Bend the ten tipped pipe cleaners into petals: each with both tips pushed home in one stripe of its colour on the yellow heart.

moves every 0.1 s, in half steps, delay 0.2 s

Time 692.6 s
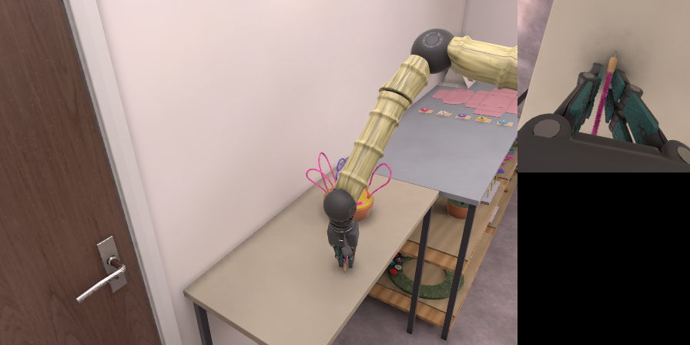C528 R550703484515597521407507536015e611563520

R497502489496500501500
R494504480492502503500
R493504482492502503500
R494502486
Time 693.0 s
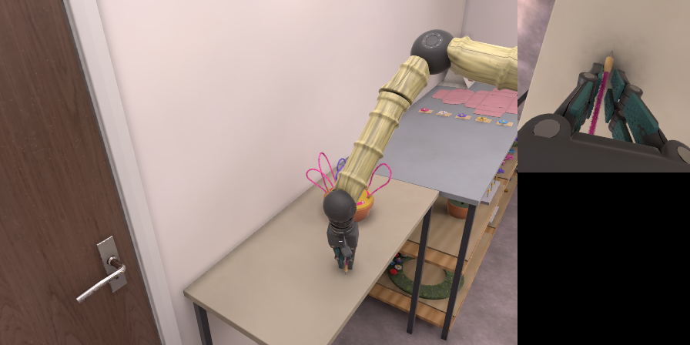C528 R549704481514598517407507536015e611564521

R497500492
hold
hold
R501500501500500500485
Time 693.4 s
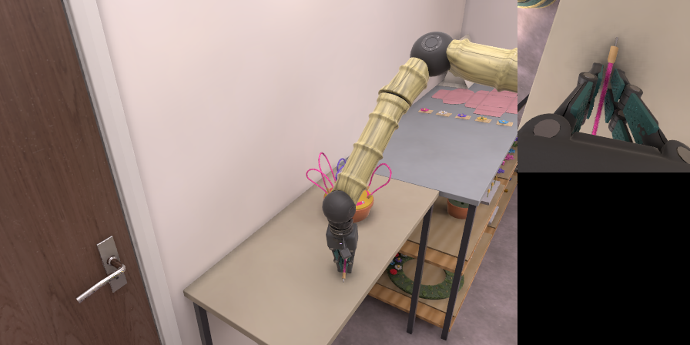C528 R548704479514598516407507536015e611565521

hold
hold
hold
hold
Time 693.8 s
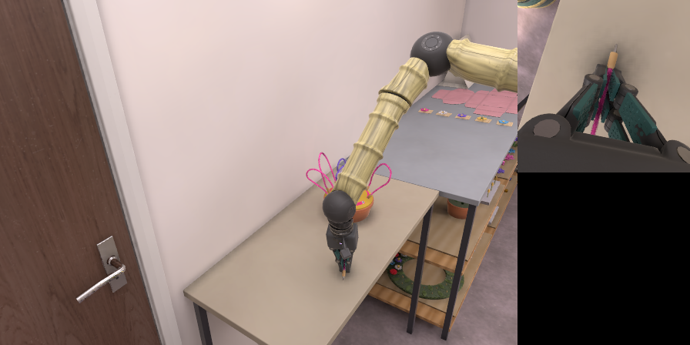C528 R548704480514598516407507536005e611565521

hold
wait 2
R501500499500500500510
R501500499500500500509
R500500500
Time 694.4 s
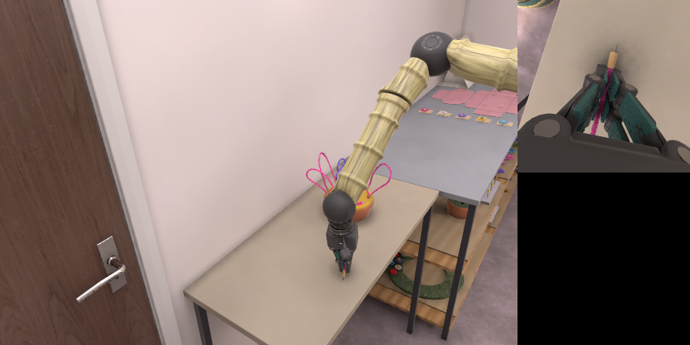C528 R548704480514598516407507536009e611565521

hold
R497500492
R493502479497500500500
R493502479497500500485
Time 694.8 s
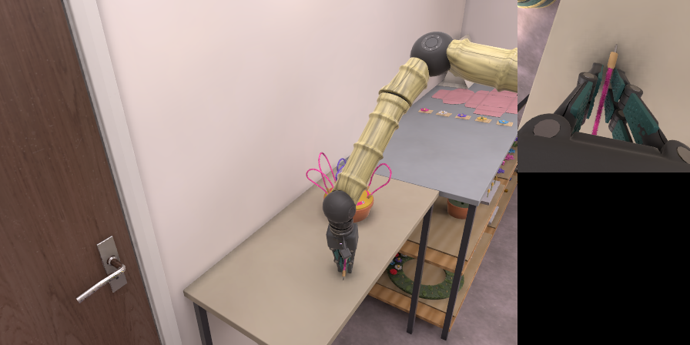C528 R548704480514598516407507536015e611565521

R497500489
hold
hold
hold
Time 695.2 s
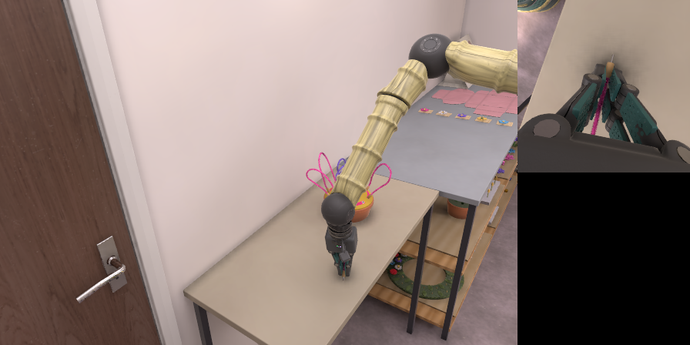C528 R547705476514598514407508536007e610566520

hold
R499474499501498501500
R500448500503494503500
R500428503507488507500
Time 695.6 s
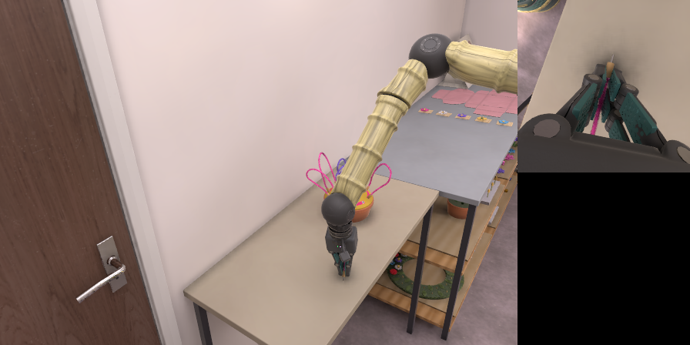C528 R547701476512598515407506535006e610564520

R503420506511482511500
R512418517519472518500
R524420532526462522500
R537428550533458524500
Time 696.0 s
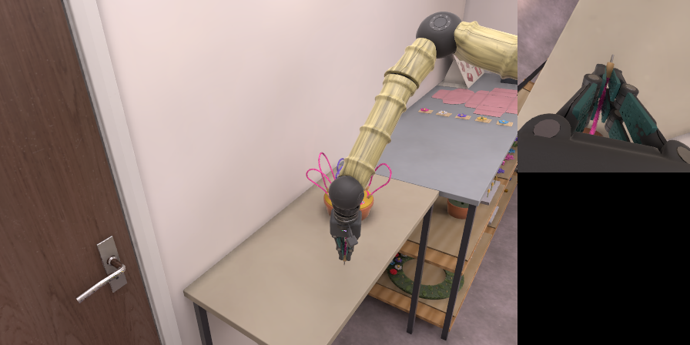C528 R548686478501597525402495521006e615547519

R545436563538456524500
R547448566541456521500
R547458563541460518500
R552468564544462518500e523474503
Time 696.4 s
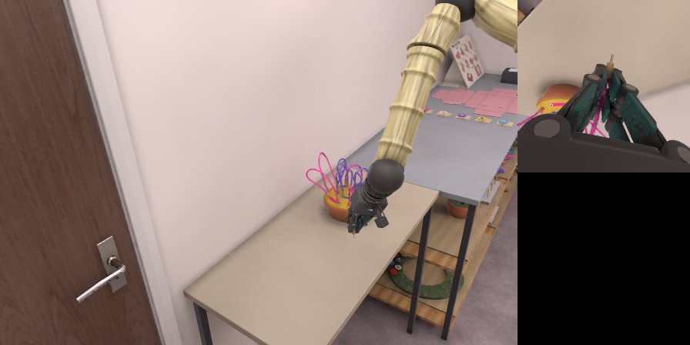C528 R558671491472584546404477484006e624527517

R554474567550464518500e513494507
R557486567553466518500
R556498566557468516500
R554510562557472514500
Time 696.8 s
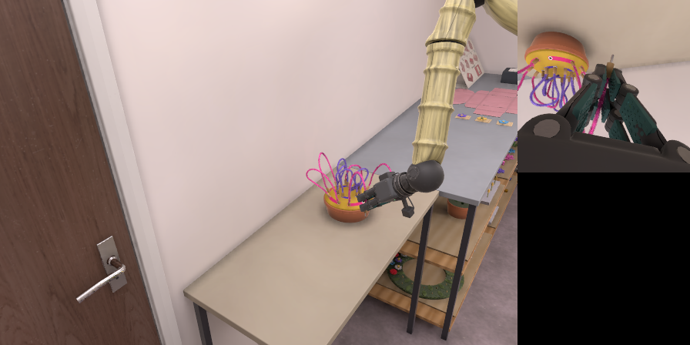C528 R570666506448560560417478449006e627524518

R553522557555476515500
R552530559558480515500
R545538560560482513500e431626488
R523542559554486511500
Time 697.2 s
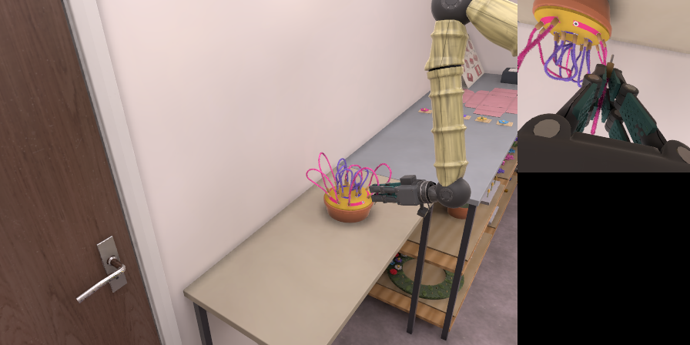C528 R582669519430526566431497428006e616539516

R501542557544492509500
R479536550530496507500
R469530540517498505500
R471520530
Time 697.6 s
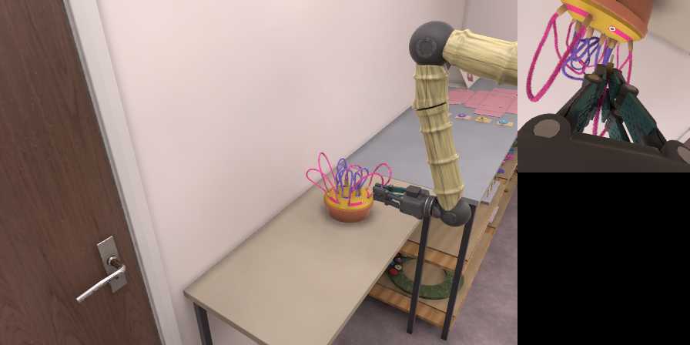C528 R583677531423500564437517424006e606560514

R478514520
R487506510
R496502501501500499500
hold
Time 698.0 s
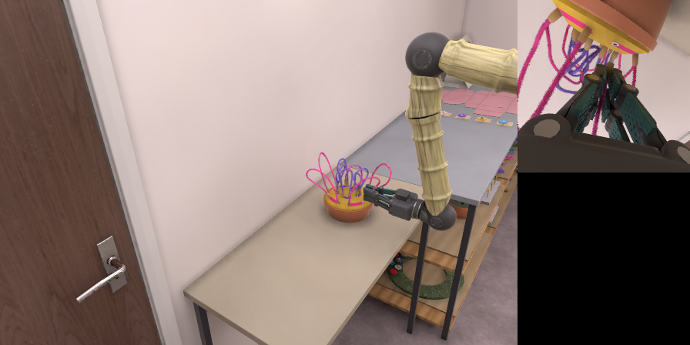C528 R579680536423497564437518425006e606564514

hold
R500504503
R501508504
R503510503
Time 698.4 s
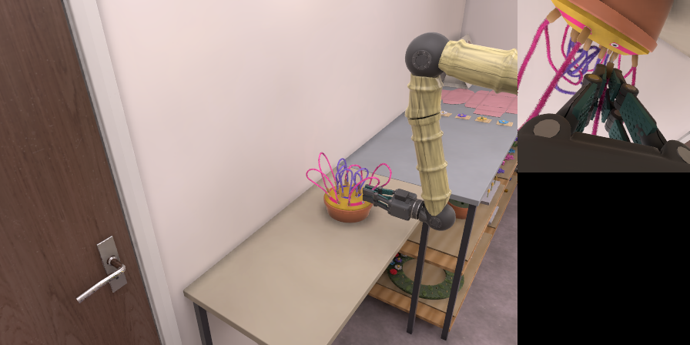C528 R579681536423497564437519425006e605564514

R501508501
R499504501
R499504501
R497506503
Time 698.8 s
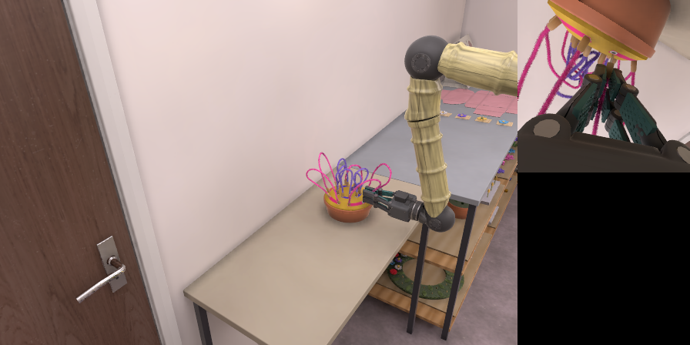C528 R579683537423497564437519425006e605566514

R499508504
R499510504497500500500
R497512506
hold
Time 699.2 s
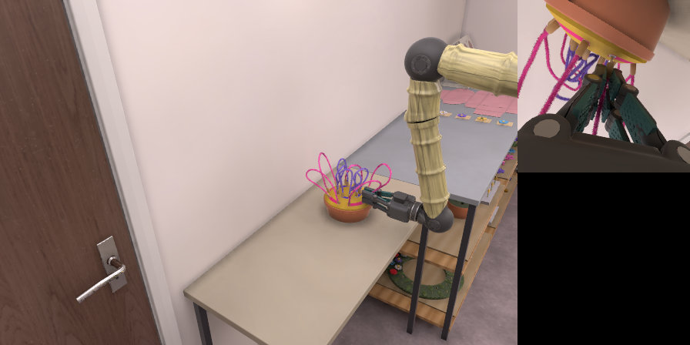C528 R578684537423497564437518425006e605567515

hold
R496514507
R493520510499500496500
R492526511
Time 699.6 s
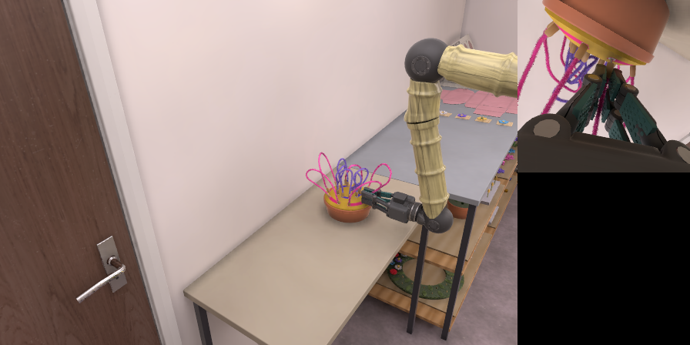C528 R578685538423496564437518425006e606568515

R492526511
R493522510
hold
hold
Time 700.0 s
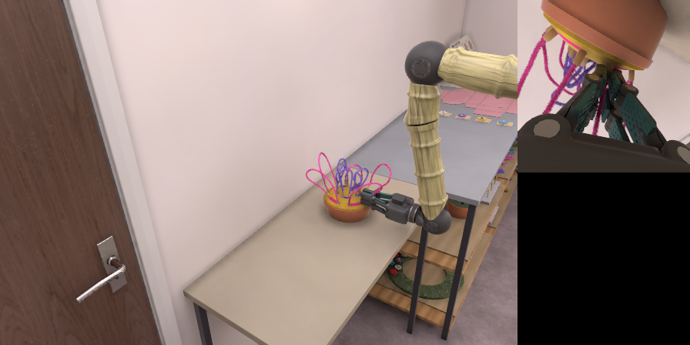C528 R578686538423496563437519425006e605570515

hold
R497510506
R500504503
R500502503497498497500
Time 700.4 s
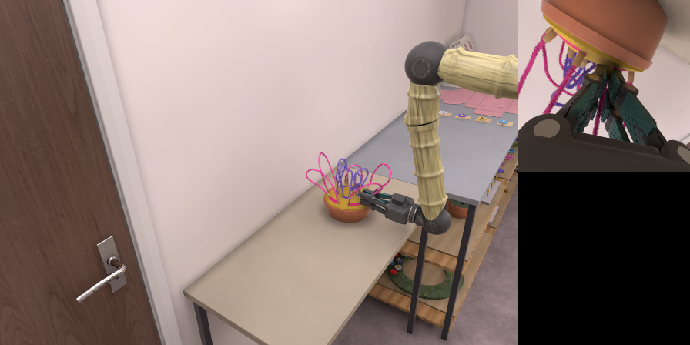C528 R577686539423497563437519425006e605570515

R500502506499494499500
R500502508499492499500
R500502514499490499500
R500502517500490500500
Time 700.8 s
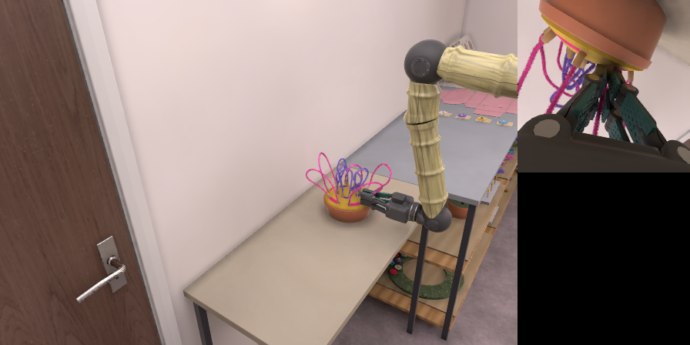C528 R578686539419499559442518421006e605568515

R499502521503490500500
R496502524503488500500
R496502521503488500500
R496502518501488501500
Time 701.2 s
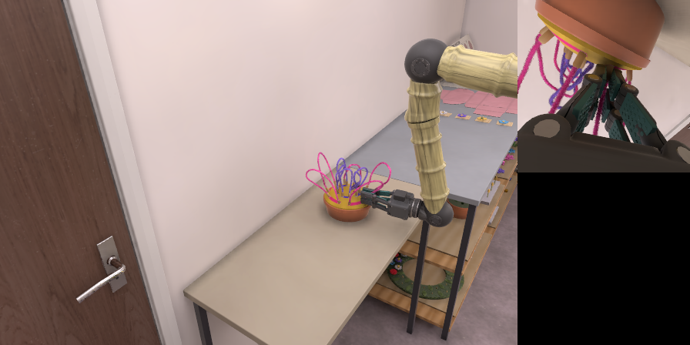C528 R578686542415499552448518416006e606568515

R496502518500486500500
R493502524503488500500
R493504524503488500500
R493504521501488501500
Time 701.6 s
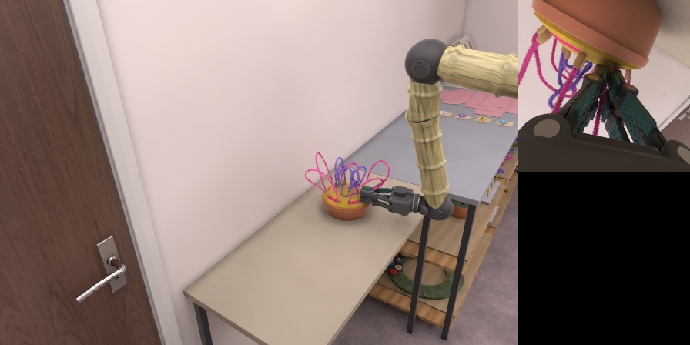C528 R578686544410499543458518411006e606569515

R492504517501490501500
R495502514500492500500
R493502516500494500500
R493504516501496501500
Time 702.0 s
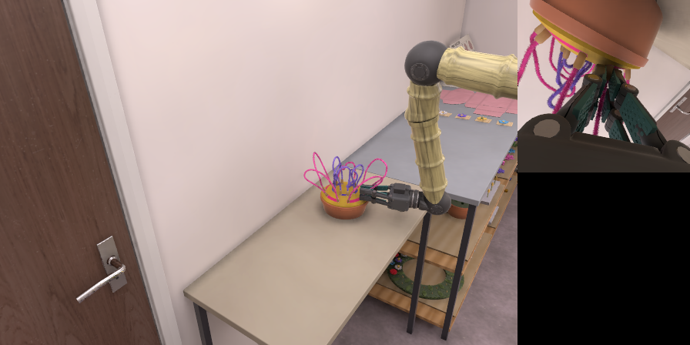C528 R578686546406499535465518408006e606569515

hold
hold
hold
R493502507500500500519
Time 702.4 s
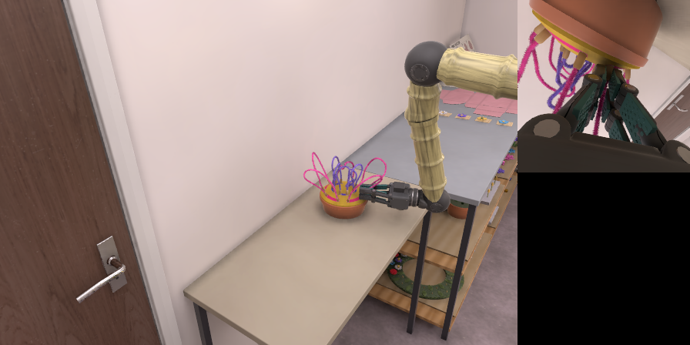C528 R578686548406499534467519408006e606570516

hold
hold
R494504506
R499504501
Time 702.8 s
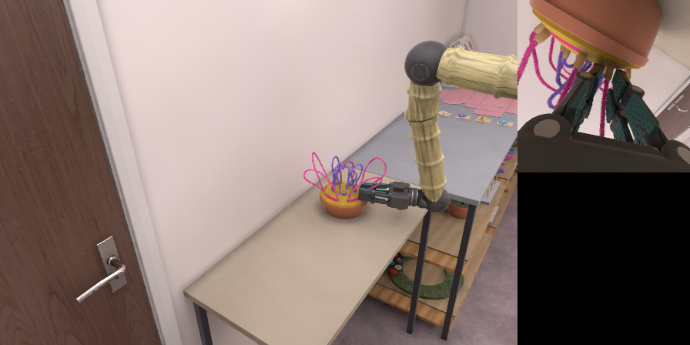C528 R578686548406499534467519408024e606570516

R513504496499500496500
R534504488497500492500
R555502481496500490500
R569500475496500487500
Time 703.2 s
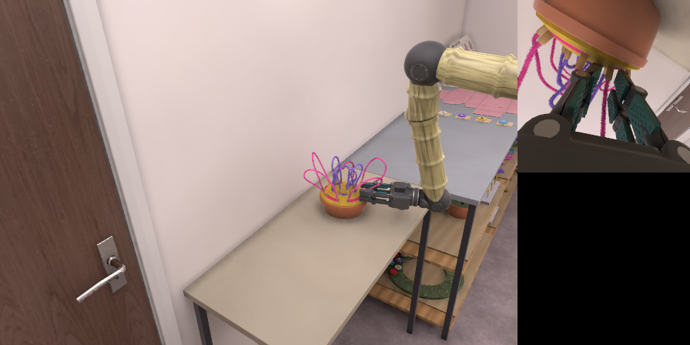C528 R581686547406502534467519407025e606569516

R576500474494500483500
R576502474494500483500
R561502478496500487500
R541500487497500492500
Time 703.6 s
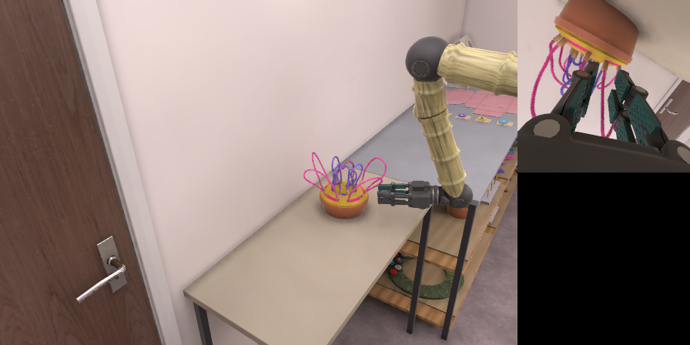C528 R597687541407514534469518407026e607566516

R520498494
R506500497
hold
hold
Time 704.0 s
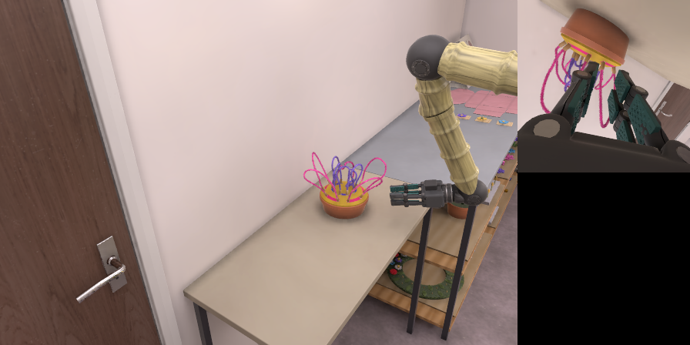C528 R603687539408518533470518406026e607566516

R516482496497500492500
R531462491494500483512
R538440493493500473500
R538424498488498463521e488372432
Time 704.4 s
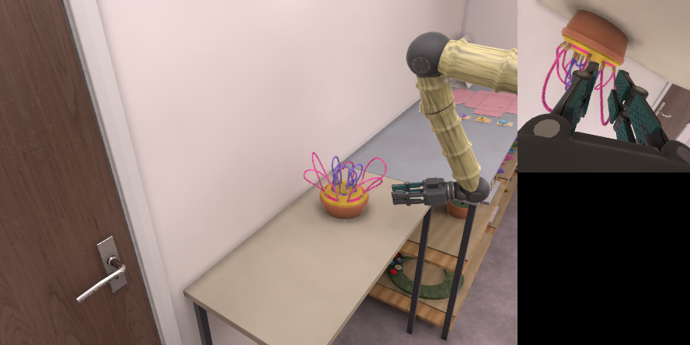C528 R606683539409525533471518406029e607560514

R526410508485498461500e490352407
R512404520485500461517e499348390
R499406530488502463500e506360385
R489412537490500468509e516380395
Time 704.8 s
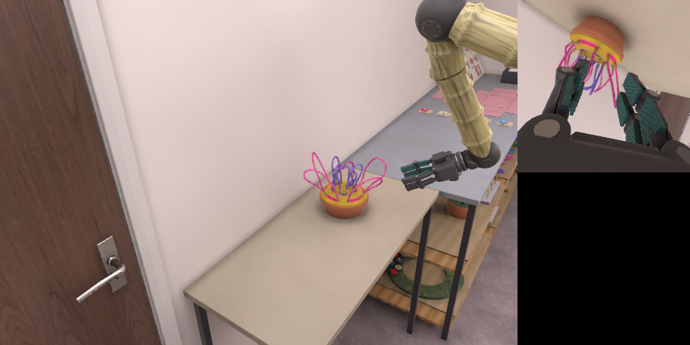C528 R612664540419552528476515404062e605530496

R481422537491500475500e543388433
R478434534496502482500e556402463
R483452528497500489500e554426485
R487470516497500492500e552446501
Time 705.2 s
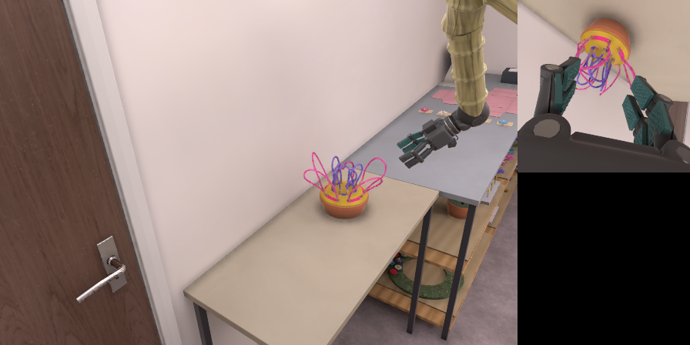C528 R609647548431568525478514403071e613505481

R492484509e537468505
Re511490503
hold
hold
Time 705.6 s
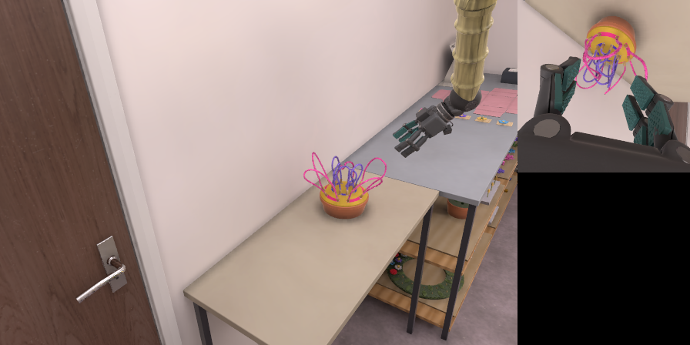C528 R607643550433571524479513403071e621498481

hold
hold
hold
hold
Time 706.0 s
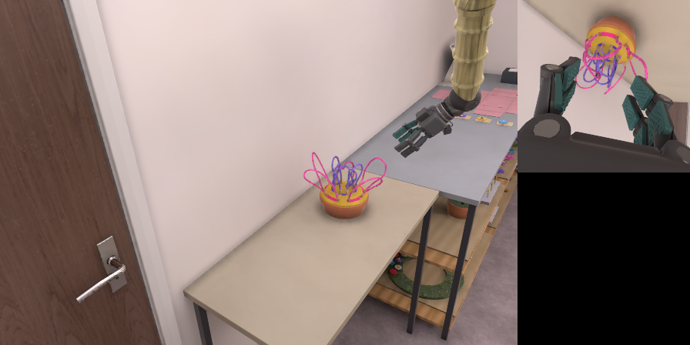C528 R607643550433571524479513403071e621498481

hold
hold
hold
hold
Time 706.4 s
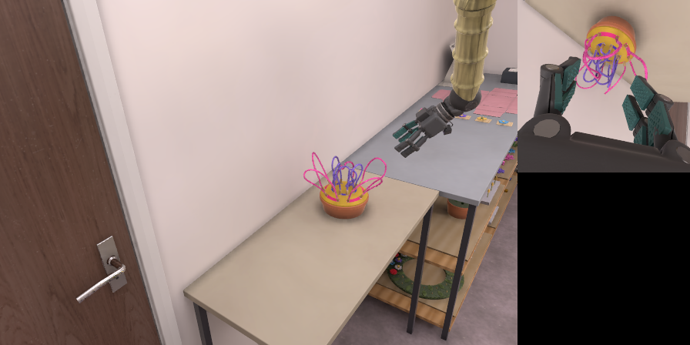C528 R607643550433571524479513403071e621498481

hold
hold
hold
hold
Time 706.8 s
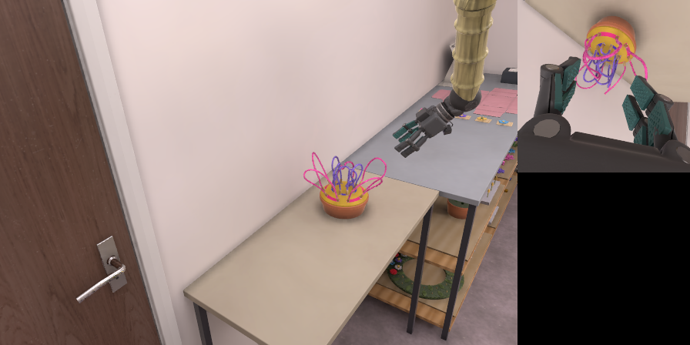C528 R607643550433571524479513403071e621498481

done
